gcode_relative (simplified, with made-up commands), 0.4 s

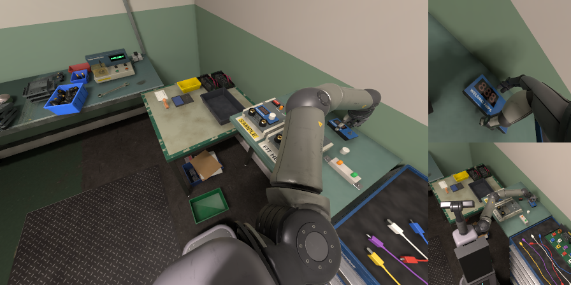R 249 -740 32, 0 0 -100, -11 -99 0, 65, tips 13 1 104, 20 78 106, 5 78 105, -9 34 55. Base. Head -26 54. Camera 116 -35 504, 53 -25 -81, -44 -90 0

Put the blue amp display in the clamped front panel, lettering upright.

G91 G1 X-0.1 Y-0.1 Z-3.2 A0.0 B0.0 C0.0 S47.3
M100 (thumb) 0.1 6.1 0.0
M100 (index) -0.1 -3.8 0.0
M100 (middle) 0.0 -5.5 0.0
